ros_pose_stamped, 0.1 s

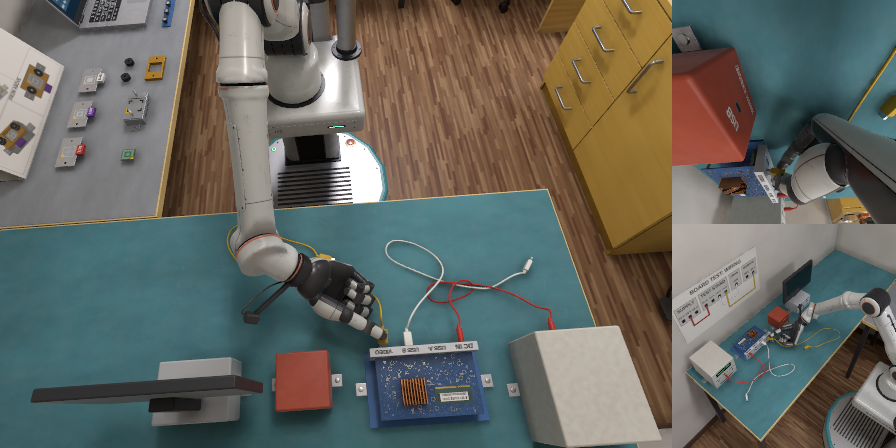R 749 149 56, 62 78 -8, -29 14 -95, 0, tips 21 53 177, 23 80 179, 10 64 89, -14 61 79, -31 59 72. Base. Camera 885 90 841, -44 -1 -90, 7 100 -4
pose: {position: {x: 0.7487, y: 0.1494, z: 0.0562}, orientation: {x: -0.646, y: 0.348, z: -0.119, w: 0.669}}
gripper: {position: 0.0000}
thumb: {thumb_x: 0.0206, thumb_y: 0.0534, thumb_z: 0.1766}
index: {index_x: 0.0230, index_y: 0.0803, index_z: 0.1787}
middle: {middle_x: 0.0097, middle_y: 0.0643, middle_z: 0.0886}
ring: {ring_x: -0.0143, ring_y: 0.0607, ring_z: 0.0792}
little: {little_x: -0.0312, little_y: 0.0595, little_z: 0.0720}
base: {forward: 0.0000, left: 0.0000, turn_left: 0.000}

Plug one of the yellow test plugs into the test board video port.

pose: {position: {x: 0.7523, y: 0.1494, z: 0.0563}, orientation: {x: -0.645, y: 0.348, z: -0.119, w: 0.670}}
thumb: {thumb_x: 0.0234, thumb_y: 0.0642, thumb_z: 0.1733}
index: {index_x: 0.0247, index_y: 0.0689, index_z: 0.1750}
middle: {middle_x: 0.0096, middle_y: 0.0642, middle_z: 0.0884}
ring: {ring_x: -0.0147, ring_y: 0.0609, ring_z: 0.0791}
little: {little_x: -0.0305, little_y: 0.0592, little_z: 0.0725}
